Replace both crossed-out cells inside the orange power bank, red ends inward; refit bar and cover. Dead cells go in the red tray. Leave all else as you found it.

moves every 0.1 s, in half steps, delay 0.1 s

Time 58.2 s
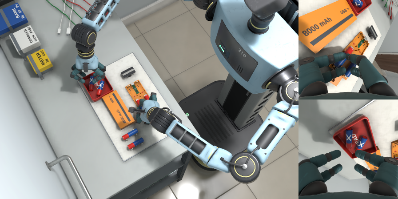C567 R441818402495594466600505501045t519469623i519530621m481530621r481470621e487758482 L493827380465575557523448582000t501500632i519487606m481488606r481512605e575775306

Rt500466509i500535510m500535510r500465510
Ri500522502m500523502r500477502
Ri500510499
Rt500497499r500496499
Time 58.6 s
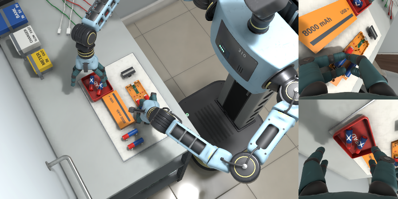C567 R441818402495594466600505501112t519436632i519564632m481564632r481436632e487758482 L493827380465575557523448582000t501500632i519487606m481488606r481512605e575775306

hold
R511498488500506500500t500511500i500488500m500488500r500512500 L504504499
R526492466498518501500t500512500i500488500 L504484499
R549490439497536499500t500511500i500489500m500489500r500511500 L519464487
R569492413496550499500t500510499i500490499m500490499r500510499 L546446467
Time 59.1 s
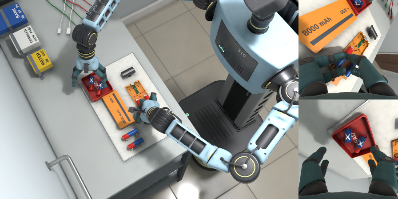C567 R442817399494594466600505496094t519445632i519555632m481556632r481444632e487757482 L493827379466575556522448583000t501496631i519487606m481488606r481512605e575774305

R587496396495560498500t500510499i500489499m500490499r500511499e485484446 L578442445t499502501e541480471
R594498387493564498500t500511500i500489500m500490500r500511500e483482427 L600446429t500506503e604470439
R595498384493566498500t500512500i500488500m500489500r500512500 L612454419t500506502e618472444
R593500385493568498500t500512500i500488500m500488500r500512500 L617458415t500504501
